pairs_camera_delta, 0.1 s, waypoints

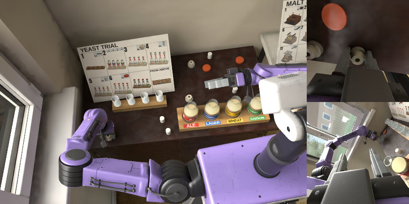R 221 -68 1052, -98 20 2, 0 -12 99, 56. L -213 163 1280, 11 46 88, 99 -12 -6, 37. Base. Camera 1193, -11 -46 -88

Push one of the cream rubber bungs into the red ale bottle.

R: position x=+0 y=+0 z=+0 | L: position x=-2 y=-12 z=-22 rotation rx=+0.3 ry=+0.0 rz=+0.8 grip=-10 | base forward=+0 left=+0 turn_left=+0.0
